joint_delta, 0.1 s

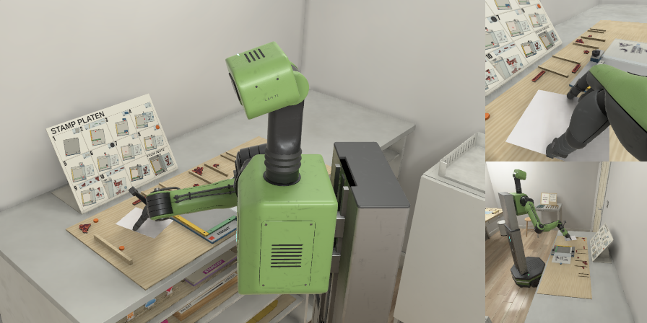R joints -14 51 110 -92 146, 392 -533 74, 54 -27 -80, -47 -88 -2, 54, tips 15 1 125, 15 95 126, 6 45 63, -10 42 56. Torso joints 720. Base. Camera 161 883 1067, -4 -87 -49, -100 3 2

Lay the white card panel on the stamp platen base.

R500500499501499485t500507501i500492501m500500500r500500500 B500500498
